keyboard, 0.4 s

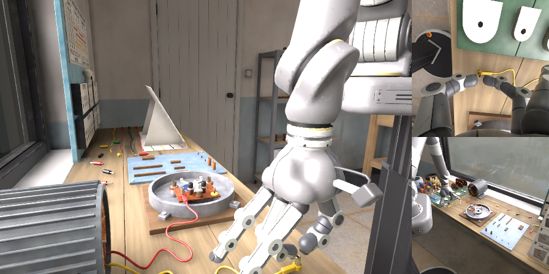R 145 264 347, 0 100 0, -92 1 -39, 9, tips 0 -17 157, 30 125 157, 0 15 160, -30 124 157. Base. Camera 286, 0 22 98, 100 0 0

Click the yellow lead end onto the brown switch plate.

> f7 x1
